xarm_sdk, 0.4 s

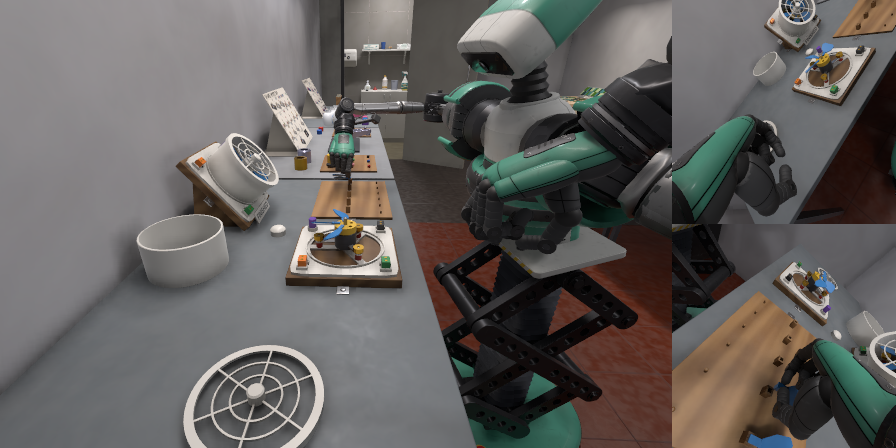R 379 -371 901, 1 1 -100, 17 99 1, 0, tips 17 35 106, 19 55 107, 7 44 65, -10 42 58, -22 41 53. L 306 358 1048, 0 0 -100, -81 58 0, 4, tips 17 -33 106, 18 -60 108, 7 -43 74, -10 -40 66, -21 -39 60. Camera 523 656 1237, -9 -90 -43, -99 11 -1
right.set_servo_cartesian([379.0, -370.9, 900.7, 179.4, 0.2, 170.1])
right.set_gripper_position(0)
right.move_thumb(17.3, 35.4, 105.9)
right.move_index(18.8, 54.5, 107.5)
right.move_middle(6.8, 44.4, 64.8)
right.move_ring(-10.3, 41.6, 57.8)
right.move_little(-21.5, 40.9, 52.6)
left.set_servo_cartesian([306.4, 357.8, 1047.7, 179.9, -0.3, -125.7])
left.set_gripper_position(33)
left.move_thumb(17.4, -33.2, 106.2)
left.move_index(18.0, -60.4, 107.8)
left.move_middle(6.6, -43.5, 74.3)
left.move_ring(-10.1, -40.0, 65.9)
left.move_little(-21.1, -39.3, 59.6)

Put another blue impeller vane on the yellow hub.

right.set_servo_cartesian([379.2, -370.9, 907.5, 179.4, 0.2, 170.1])
right.move_thumb(18.2, 38.5, 104.8)
right.move_index(19.8, 52.0, 106.2)
right.move_middle(6.8, 44.4, 64.7)
right.move_ring(-10.5, 41.9, 57.5)
right.move_little(-20.7, 40.5, 53.0)
left.set_servo_cartesian([306.6, 357.7, 1047.7, 179.8, -0.3, -125.7])
left.move_thumb(17.5, -33.3, 106.2)
left.move_index(17.8, -60.2, 107.6)
left.move_middle(6.6, -43.5, 74.5)
left.move_ring(-10.2, -40.2, 65.6)
left.move_little(-21.6, -39.2, 58.8)
